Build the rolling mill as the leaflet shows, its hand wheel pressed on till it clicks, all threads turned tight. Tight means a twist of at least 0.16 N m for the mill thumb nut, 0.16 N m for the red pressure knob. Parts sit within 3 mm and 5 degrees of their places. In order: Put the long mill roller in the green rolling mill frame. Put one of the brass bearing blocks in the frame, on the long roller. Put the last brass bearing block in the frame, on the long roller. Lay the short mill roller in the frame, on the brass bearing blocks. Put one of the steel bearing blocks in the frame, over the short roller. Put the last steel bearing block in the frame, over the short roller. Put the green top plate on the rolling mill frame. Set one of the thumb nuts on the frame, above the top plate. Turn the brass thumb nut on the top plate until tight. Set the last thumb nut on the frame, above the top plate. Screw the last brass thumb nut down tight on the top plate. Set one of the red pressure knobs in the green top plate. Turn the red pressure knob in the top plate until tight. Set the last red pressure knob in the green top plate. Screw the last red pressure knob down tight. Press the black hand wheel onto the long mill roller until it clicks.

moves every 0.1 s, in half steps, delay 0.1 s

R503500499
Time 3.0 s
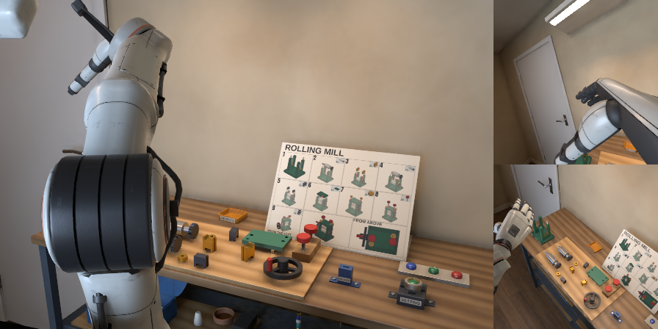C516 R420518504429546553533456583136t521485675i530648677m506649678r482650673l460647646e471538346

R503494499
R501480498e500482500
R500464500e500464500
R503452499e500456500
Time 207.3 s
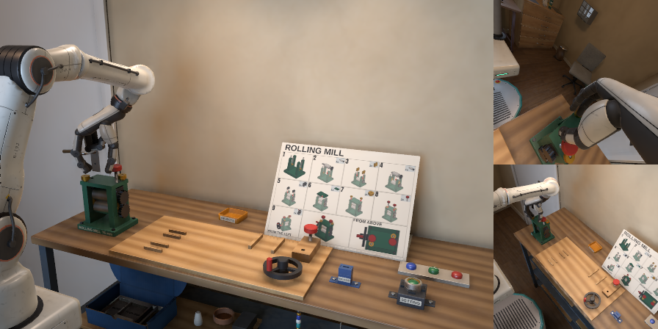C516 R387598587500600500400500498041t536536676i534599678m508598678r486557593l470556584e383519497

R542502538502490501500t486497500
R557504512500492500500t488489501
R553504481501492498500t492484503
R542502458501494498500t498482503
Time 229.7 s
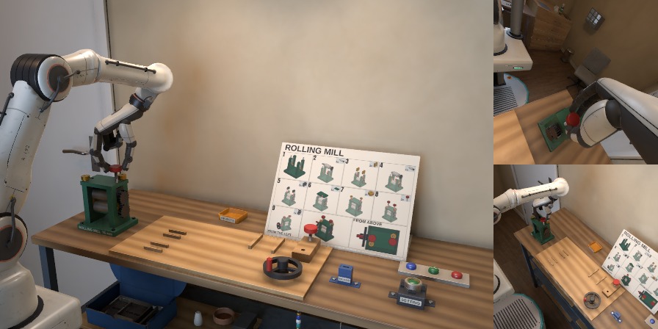C516 R401598589500600501401500489035t521540677i534595678m508596678r486557587l470556578e389524504

Rt500495500i500505500m500504500r500500503l501500502
Ri500503500m500502500l501499503
Rl501498504
Rr499500503l500500502
R490500484r499500503l500500503
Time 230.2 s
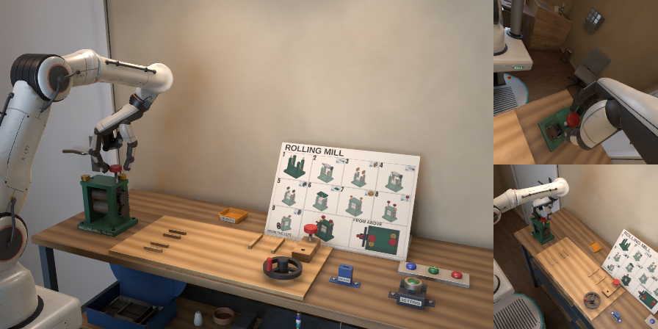C516 R401598589500600501401500489043t521535677i534599678m508599678r486557590l470555581e389524504

R473502460
R455500456r500500502
R445498471
R446498501
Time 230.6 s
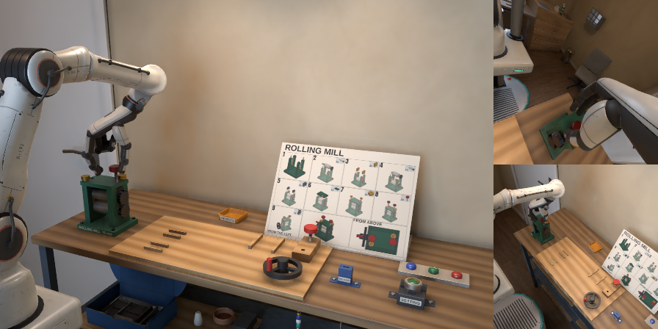C516 R396599583501600501401501489047t522531677i534599678m508599678r486557593l470555584e386520498

R455498529t498505499
R475498548t494505499
R501498558t489501500
R529502550t487495501
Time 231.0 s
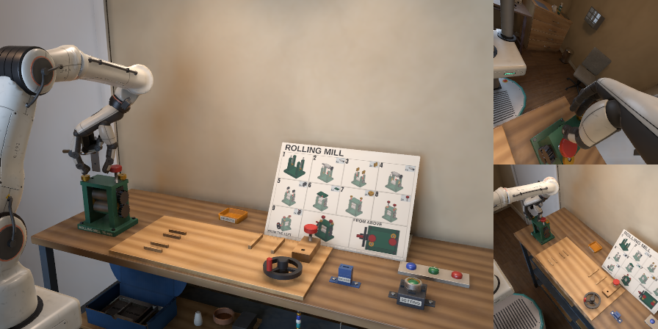C516 R386598586501600500400501490037t530540675i534599678m508599678r486557594l470555584e383520499

R553506528t490491502
R558504499t496488502
R549500468t500490501
R525496448t503494501
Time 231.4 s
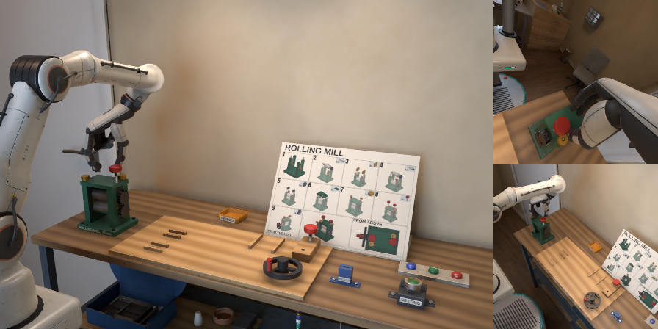C516 R394599593500600500401500489041t515536676i534599678m508599678r486557594l470555584e388525506

R500496440t505498500
R473498454t506501500
R454500476t505504500
R448500502t504506499
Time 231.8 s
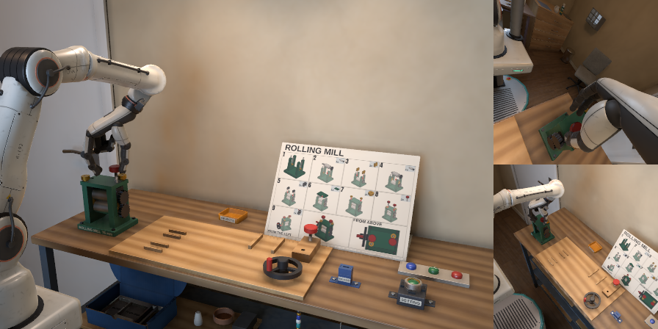C516 R395599582500600502401500489051t519527677i534599678m508599678r486557594l470555584e386520497

R450498529t501508499
R471498551t497509499
R495498562t490511499
R524502556t482506499
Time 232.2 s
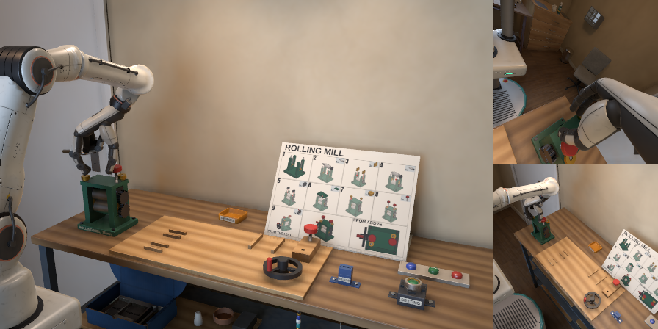C516 R387599586501600500400501491045t539533676i534599678m508599678r486557594l470555584e383520499

R552506536t480495501
R561506503t485488502
R555504469t492483503
R535500459t499486502
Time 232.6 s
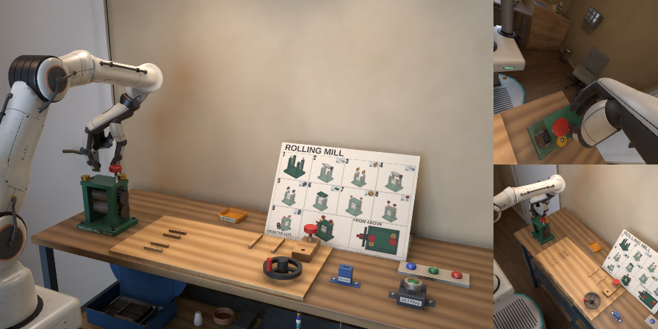C516 R394599593500600500401500490033t514544674i534599678m508599678r486557594l470555584e388525506

R517498475t505491501
Rt506496501
Rt507501501
Rt506504500
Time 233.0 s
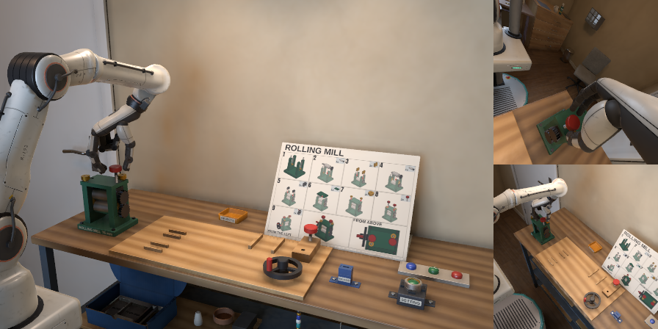C516 R399599588500600501401500489048t515530676i534599678m508599678r486557594l470555584e388523503

R499498497t504505500
hold
R500500500
R499500502
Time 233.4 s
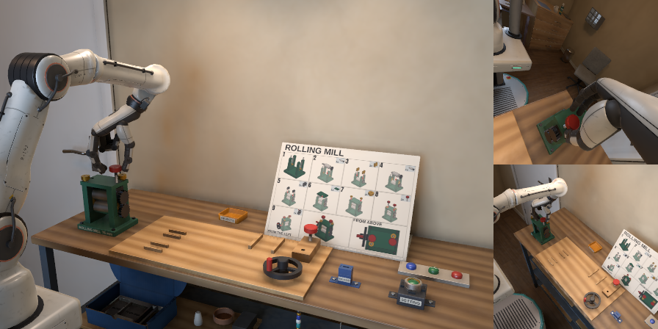C516 R399599588500600501401500489045t521532677i534599678m508599678r486557594l470555584e388523503

Rt501503500
Rt500503499
Rt500503499
Rt500503499
R504498497
R507496499
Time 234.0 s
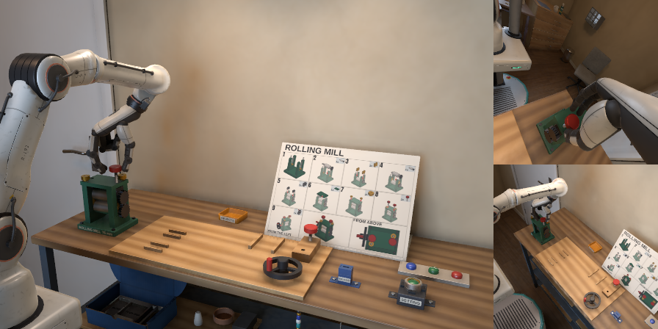C516 R399599589500600501401500489044t522533677i534599678m508599678r486557594l470555584e389524504

R510496498t500503500
R510496498t500501500i500496500m501497500
Rt500499500i500494499m501494499
Rt500498500i500494499
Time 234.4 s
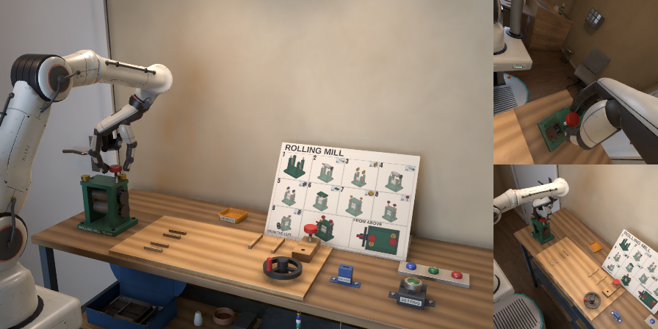C516 R401599589500600501401500489040t522536676i534597678m509597678r486557594l470555584e389524504

Ri500494500m500494500
Ri499500500m500499500
Rt500504499i499499499m499499499r500500499
Rt501511498i499496498m499496498r500500496l500501497
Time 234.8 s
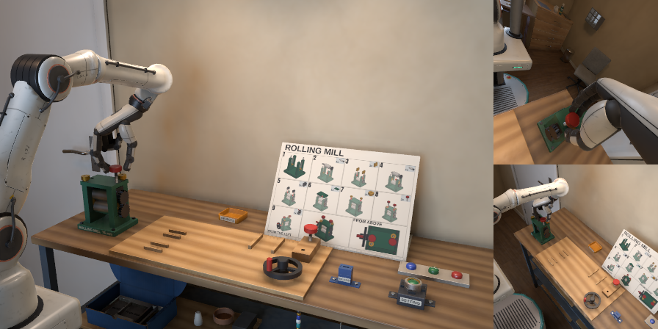C516 R400599589500600501401500489038t522534676i534594678m509593678r486557594l470555584e389524504

Rt501518496i499492498m499492497l501501496
Rt501517496i499491498m500492497r500500496
Ri499490498m500492497r500500496l501501496
R501498498500502500500t501515497r500500496
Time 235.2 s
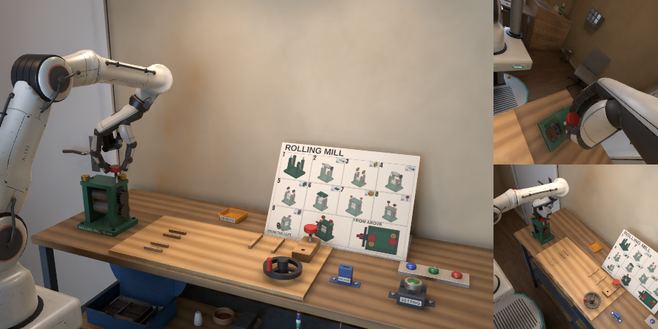C516 R400599589500600501401500489030t522541675i533593678m509592677r486557589l470556581e389524504

R501498498500516500500m500491498r500501496l501501497
R502498496500534500500m500491497r500501496l500501497
R500498496502554501500t502515496r500501496l500501497
R501498498503570499500
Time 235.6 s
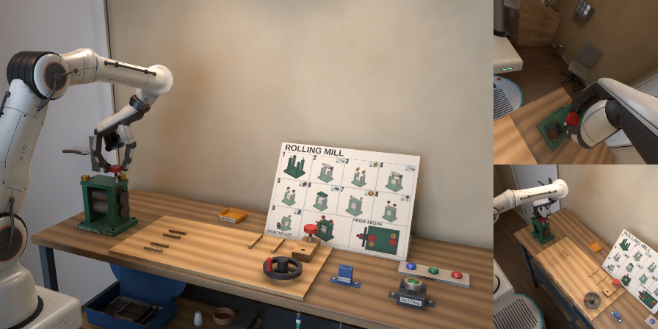C516 R400599589500600500400500507029t519541676i534592678m509592678r486558584l470558576e389523502

R501498498503580499500t506515496r500501497l500501497
R500498496503582499500
R501498494503580499500t510515496r499502498l500501498
R499498493503576499500t512515496i498491497r499502498
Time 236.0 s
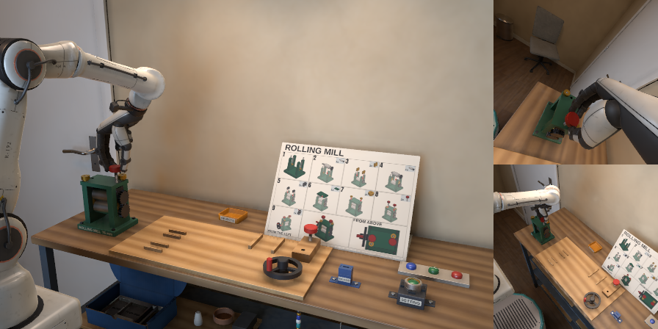C516 R401599589500600499421501561027t514542675i534592678m509590677r486559581l469559573e383516487

R497496492504572500500t514515497
R495496491503568499500
R495496493504562497500t515515496i497490497m499495498r500501499
R494498495503556499500
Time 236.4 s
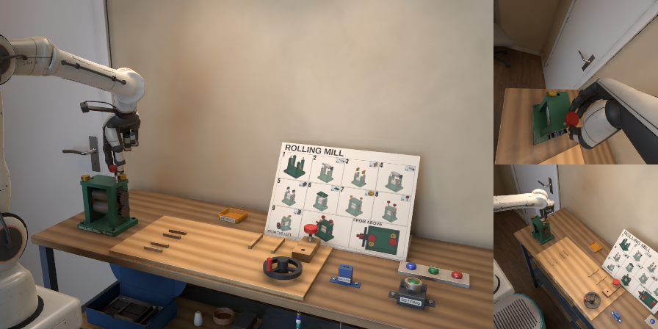C516 R401599589500600500462500593027t515542675i535592678m509589677r486560580l469559572e375512472

R494498495503550499500
R493498497501546498500t515516496
R495498497501542498500
R496498498501540498500
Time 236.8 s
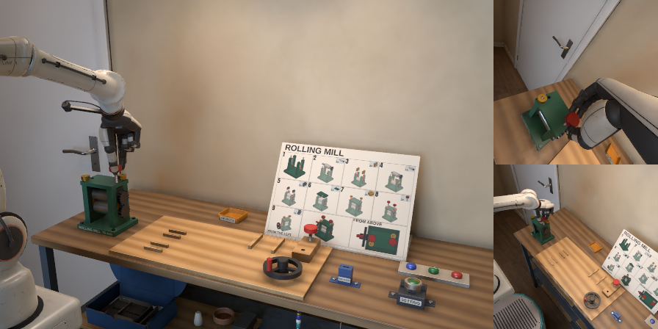C516 R401599589500600501498499600029t519541675i533592677m508590677r486561579l469559572e370511463

R496498498499540497500
R496500498499538497500t507517496
R501498498501538498500
R501498498501538498500t501516496i499492498m500491497
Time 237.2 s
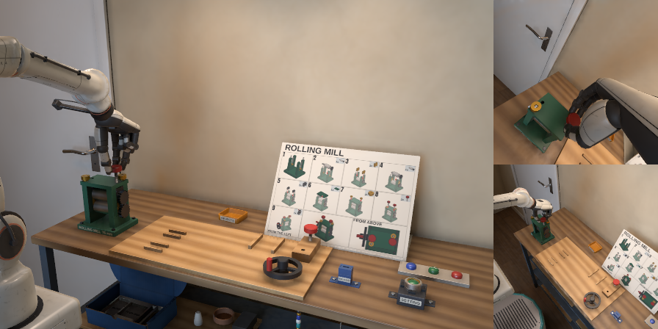C516 R399599589500600501526499597028t528542676i533590677m508592677r486561579l469559572e368511458

R504500497498540499500
R504500497498542499500
R504500495498548499500
R504500497498554499500
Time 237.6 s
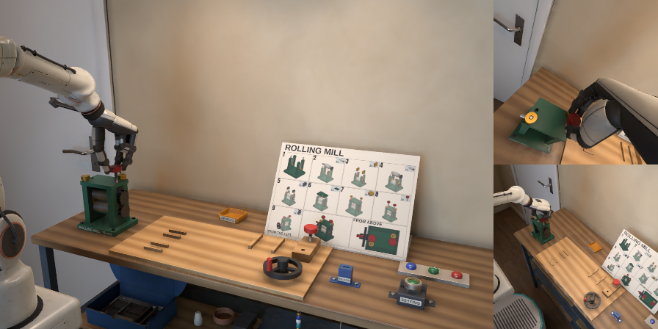C516 R399599589500600501554499584029t523541676i534589677m509593678r486561579l469559572e369511458

R504500497498562499500
R504500495498572499500i498495498m500488496
R504500497498584499500
R501500498498592499500
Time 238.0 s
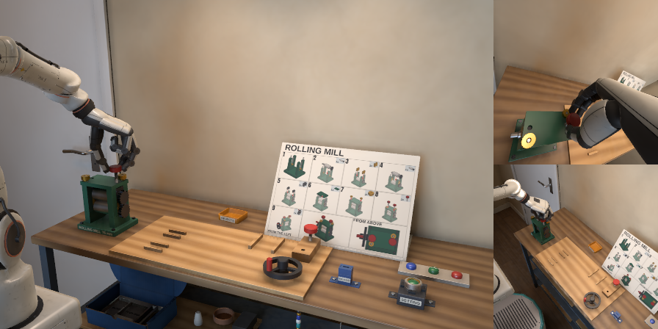C516 R400598589500600501587500549029t523541676i534590677m509592678r486561579l469559572e370511465

R500500500498594499500i498493498m499490496
R500500500497594501500
R499500502497594501500
R500500500496596503500
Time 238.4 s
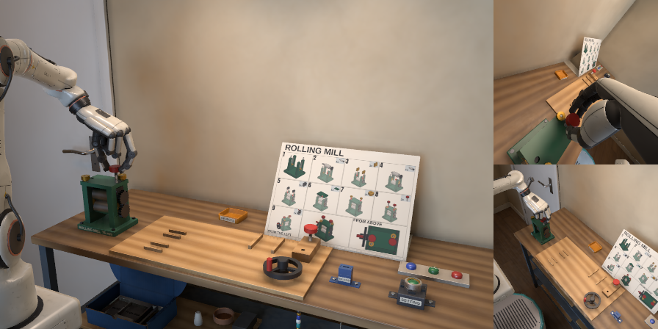C516 R400598589500600502598500481030t520540676i533591677m509591677r486561579l469559572e369514484

R500502500496592503500
R499502497496588503500
R497502496498572504500
R495502496498550504500t503513496i499496499m500491497
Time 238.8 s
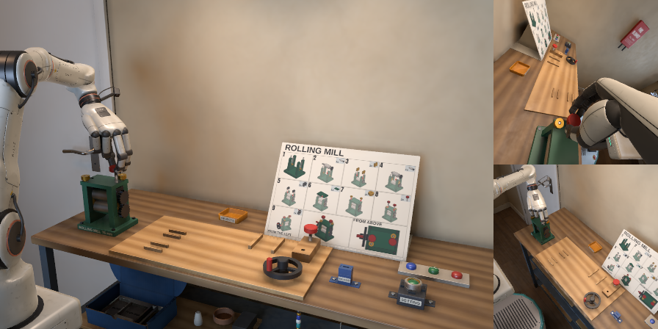C516 R400598590502600501565500424029t523541676i533590677m509593678r486561579l469559572e370522506

R495504496498526504500t500504499i500498500m500496499
R495504497498510504500t499499500i500501500m500501500
Rt500498500
R495502497t500498500i499502500m500501500
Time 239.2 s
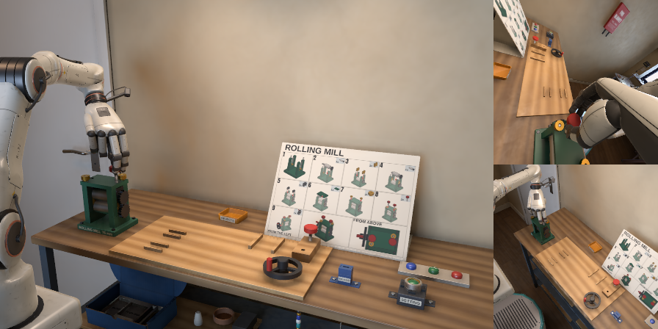C516 R400598589502600501552500414031t524541676i534591677m509595678r486561579l469559572e372526512

Rt500497500i499501500m500502500
Rt500495501i500504500m500505500r500499501l500499501
Rt499495501i500506500r500500505l501497504
Rt498496500i500507500r500498505l500498504
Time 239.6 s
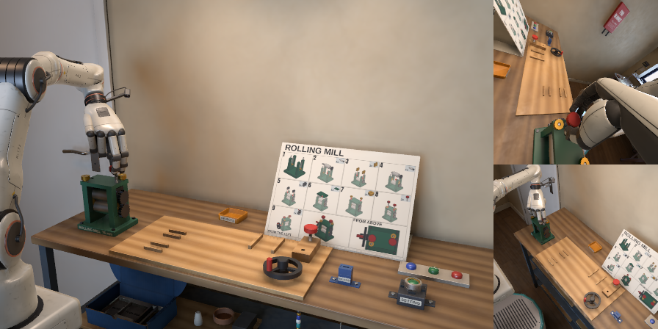C516 R400599589501600501552500414039t524537676i533595677m509598678r486560580l469559573e372526512

Rt498497500r500498510l501498508
Ri500502501l500500505
Rr500499507l501500503
Rl501500502
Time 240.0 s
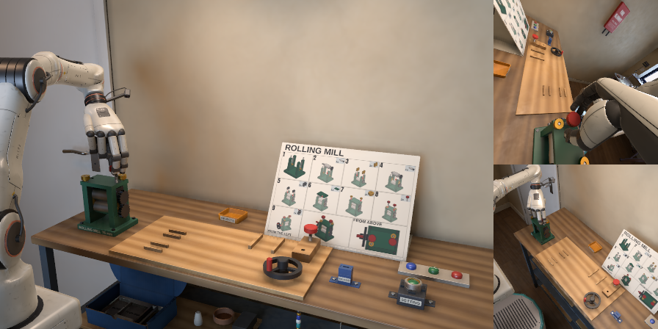C516 R400599590500600500552500414047t522533677i533601678m509600678r486558590l469556581e372526512

Rr500500503l501500502
Rr500499502l500500502
Rl500500502
hold
R502498496
Rl501499501
R503498495
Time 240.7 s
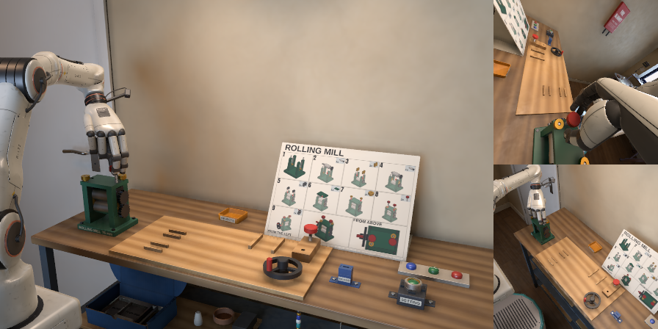C516 R400599590500600500552500414047t522533677i533601678m509600678r486557594l469556584e372526512

hold
hold
R501498498
R501498498500492500500
R501498498500476500500
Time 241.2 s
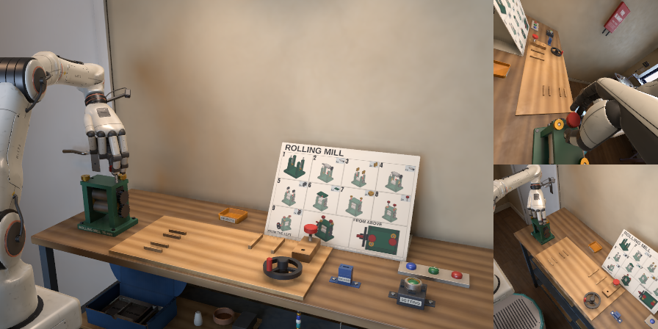C516 R400599589500600500552500414047t522533677i533601678m509600678r486557594l470555584e372526512

R500498496500454500500
R500496496500430500500
R498496495502416501500
R498496495502410501500
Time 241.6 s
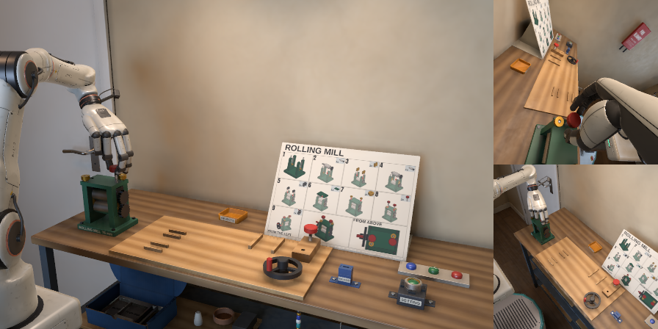C516 R400599589500600500577500437047t522533677i533601678m509600678r486557594l470555584e370522504

R500496496503408499500
R502496496503406499500
R501496494503406499500
R501496494503406499500
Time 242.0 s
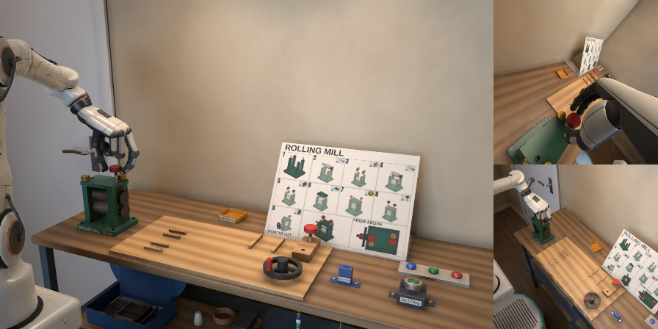C516 R400599589499600499600501501047t522533677i533601678m509600678r486557594l470555584e369514483

R500496496503410499500
R502496496503418499500
R503498495504428502500
R503498495504440502500
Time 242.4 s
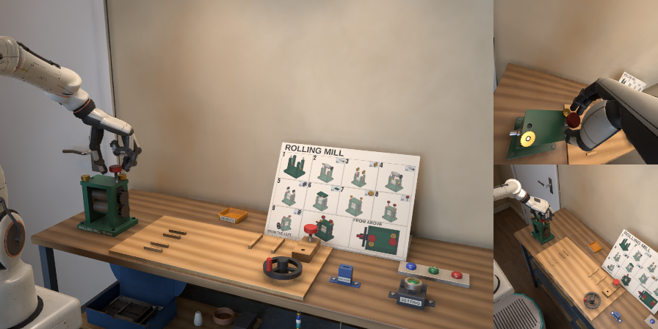C516 R400599589501600499577500563047t522533677i533601678m509600678r486557594l470555584e370511464

R504496497504452500500
R504494500504464500500
R503496499502478501500t500505500i501494500m500495500
R503498499502490501500
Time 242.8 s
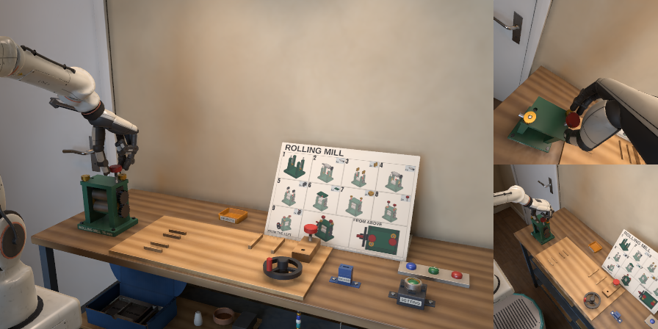C516 R400599589501600500548499588047t522533677i533601678m509600678r486557594l470555584e369511458

Ri500493500m500495500
Rt499504500i500493500m500494500
Rt499504500i500493500m500495500
Rt500499500i500493500m500494500
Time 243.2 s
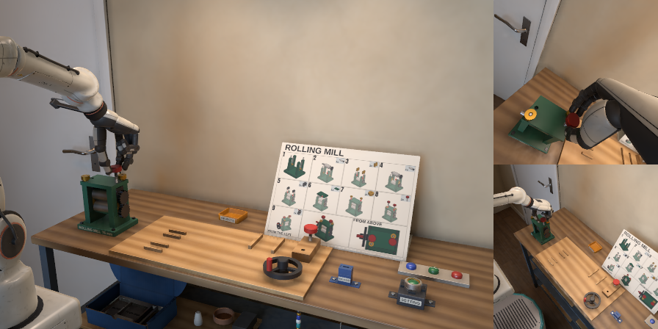C516 R400599589501600501544499590035t522537677i534593679m509594678r486557594l470555584e369511458

Rt500499500i500499499m500498500
Rt500508498i499494498m500497498r500501499l500500499
Rt501517496i498492497m500494497r500500496l500500497
Rt502523494i498488497m500491496l501500496
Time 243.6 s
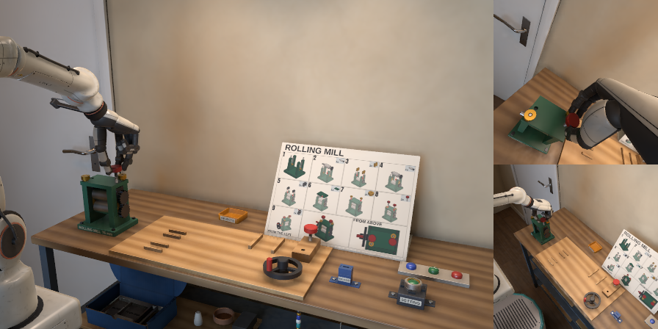C516 R400599589500600501544499590031t521538677i534590678m509591678r486557594l470555584e369511458

R500498496500506500500r500500496l501501496
R499498497500516500500t502520495r500500496l501501496
R499498497499530502500r500500496
R499500497497542501500r500501496l500501497
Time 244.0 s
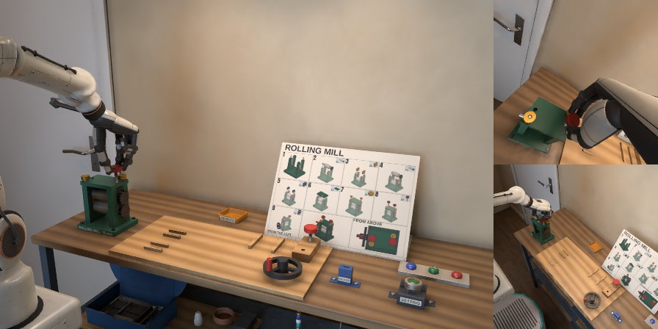C516 R400599589500600501552499586029t520540676i534590679m509591678r486557588l470556579e369511458

R501500498498556499500t505519495m499490496r500501496l500501497
R502498496498568499500t508519495m499489496r500501496l500501497
R502498496498578499500t511519496r499501496l500501497
R501498498498588499500
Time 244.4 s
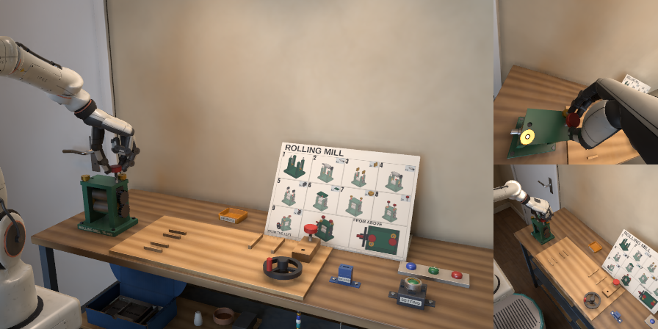C516 R400599589499600501583500555028t514541676i535589679m509591678r486558583l470558575e370511463

R497498501498594499500t515519496i497488496r499501497l500501498
R496498503498594499500
R497500505497594501500t517519495m499494498r500502498l500501499
R498498508497594501500t512517496i497489497m500494498r500502499
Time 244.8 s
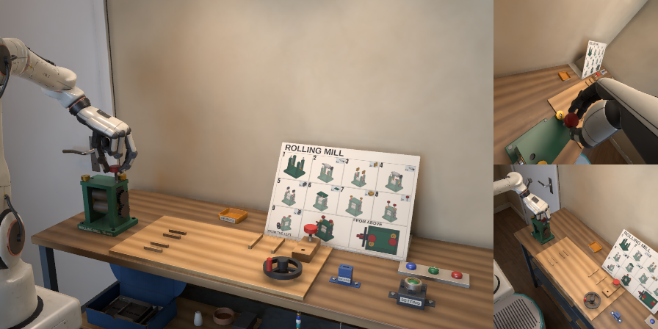C516 R400599588500600502599500489025t511542675i535589678m509587677r486558580l469559573e369513481

R499500506496592503500
R500502504496592503500
R500500504496582503500m499490496r499502499
R499502502498562504500
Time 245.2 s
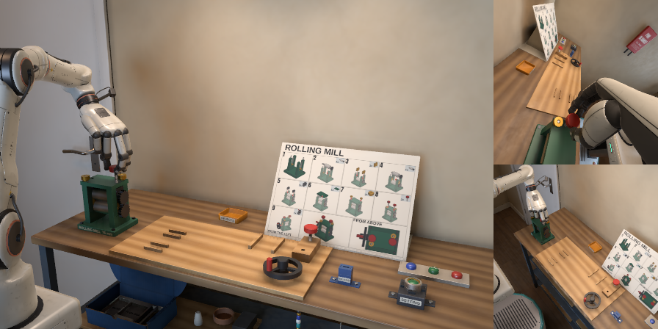C516 R400598589501600501571500429026t509543675i535589679m510591678r486560580l469559572e370521503

R500502500499538502500t508509498i499494498m499493497r500501500
R498502499499518502500t500501500i500499500m500498500r500499500
Rt500499500i500502500m500499500
Rt501498500i500503500m501500500r500499500
